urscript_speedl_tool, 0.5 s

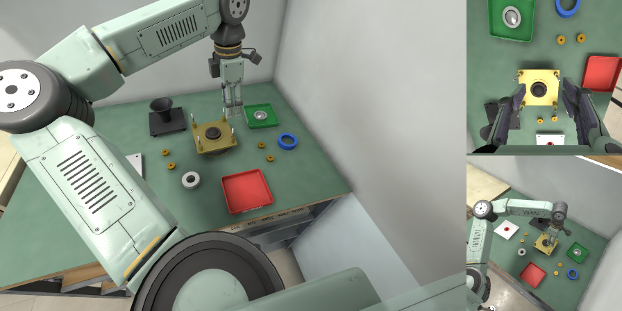R -11 347 465, 1 100 1, 31 0 -95, 66. Base. Head -15 52. Camera 520, 0 79 62, 100 0 0

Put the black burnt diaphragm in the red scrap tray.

speedl(in_tool([-0.096, -0.031, 0.060, 0.00, 0.00, 0.00]), a=5)
rq_move(115)
set_base([0.000, 0.000, 0.000])
set_head([0.00, 0.00])
